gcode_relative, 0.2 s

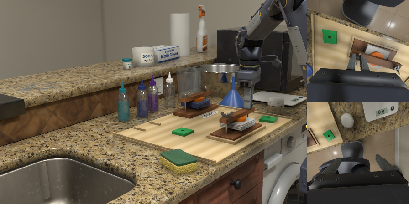R 314 -140 1125, 0 0 -100, 0 -100 0, 110. L 383 153 1007, 0 -1 -100, -39 92 -1, 13. Base. Camera -446 1192 1347, 77 -59 -24, -61 -79 -2

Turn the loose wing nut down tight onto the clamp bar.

T2 G91 G1 X0.0 Y0.0 Z0.0 A0.2 B0.0 C-23.1 S0.0
